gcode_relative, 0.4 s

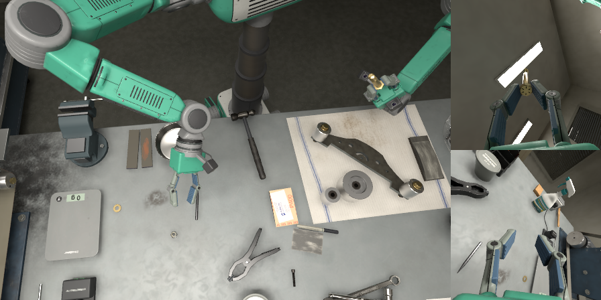R 514 -478 257, 69 -47 -55, -13 -83 55, 36. L 492 44 418, 0 -64 76, 0 -76 -64, 19. Base. Camera 685 -434 1010, -31 14 -94, 41 91 0

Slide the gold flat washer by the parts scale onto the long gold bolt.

T1 G91 G1 X-44.3 Y-72.9 Z-38.2 A9.3 B-2.8 C-11.8 S35.9
T2 G91 G1 X0.0 Y-0.3 Z0.0 A0.0 B0.0 C0.0 S0.5
